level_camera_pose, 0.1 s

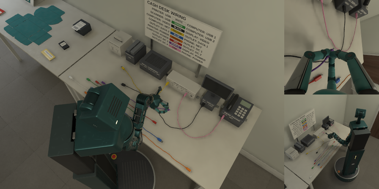R 134 1203 641, 73 67 -12, 19 -37 -91, 2, tips 0 -13 152, 1 1 146, -12 7 152. Base. Camera 1292, -2 85 53, 100 3 0
R533801410573567488519463409002t500500500i500500500m500500500 B500500500

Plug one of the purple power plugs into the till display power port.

R544801408574567500533463413000t500514492i497498498m518487488
